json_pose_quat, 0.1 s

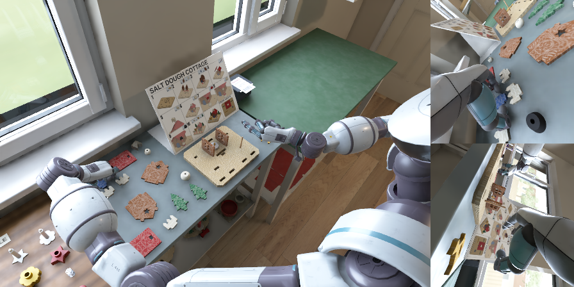R 650 -249 102, 91 -38 -15, 40 89 21, 42, tips 24 28 136, 30 124 155, 9 56 78. L 896 381 1, 24 1 -97, -8 100 0, 23, tips 24 -28 133, 25 -88 134, 9 -54 93. Base. Camera 226 533 926, 42 -50 -75, -72 -69 6
{"right": {"position": [0.650, -0.249, 0.102], "rotation": [0.649, 0.228, 0.724, -0.057], "gripper": 0.042, "thumb": [0.024, 0.028, 0.136], "index": [0.030, 0.124, 0.155], "middle": [0.009, 0.056, 0.078]}, "left": {"position": [0.896, 0.381, 0.001], "rotation": [0.121, -0.038, 0.992, 0.002], "gripper": 0.023, "thumb": [0.024, -0.028, 0.133], "index": [0.025, -0.088, 0.134], "middle": [0.009, -0.054, 0.093]}, "base": [0.000, 0.000, 0.000]}

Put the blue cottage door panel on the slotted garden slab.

{"right": {"index": [0.029, 0.124, 0.155]}, "left": {"position": [0.896, 0.382, -0.002], "rotation": [0.121, -0.037, 0.992, 0.004], "gripper": 0.020, "thumb": [0.024, -0.032, 0.133], "index": [0.025, -0.086, 0.135]}}
